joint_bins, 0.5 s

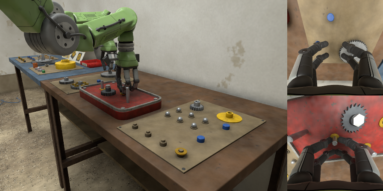R joints -21 9 19 75 134 128 73, 495 -41 833, 0 0 -100, 14 99 0, 12, tips 18 -13 146, 18 15 146, -18 5 142, -18 -5 142. L joints 12 43 -8 57 142 114 41, 622 310 846, 0 0 -100, 0 100 0, 35, tips 18 25 146, 18 -25 147, -18 -25 147, -18 26 146. Torso joints 768. Base. Camera 44 -706 1082, 59 74 -32, 78 -63 -1

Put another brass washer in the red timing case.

128 129 126 126 131 123 131 0 128 128 128 128 128 128 128 128 128 128 128 128 128 128 128 128 128 128 128 71 128 128 128 128 128 128 128 128 128 128 128 128 128 128 128 128
